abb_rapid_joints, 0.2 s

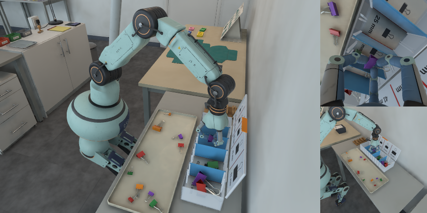R joints 22 29 86 5 55 -20, 498 -204 73, 1 0 -100, 100 -9 1, 20, tips 0 -22 133, 12 9 130, -13 9 130. Torso joints 161. Base. Camera 443 -885 714, -19 79 -59, 97 23 0
MoveAbsJ [22.0,29.0,85.5,5.4,54.8,-19.7], vmax, fine, tool0;
g_MoveTo 19.7;
Set_thumb [0.0,-21.7,132.5];
Set_index [12.2,9.3,130.3];
Set_middle [-13.4,9.4,130.2];
Set_torso [160.7];
Set_base [0.0,0.0,0.0];

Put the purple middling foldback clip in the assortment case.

MoveAbsJ [22.0,28.9,85.6,5.5,54.7,-19.8], vmax, fine, tool0;
g_MoveTo 5.0;
Set_thumb [0.0,-17.3,129.9];
Set_index [10.3,5.8,128.7];
Set_middle [-11.5,6.6,128.7];
Set_base [0.1,0.0,0.0];
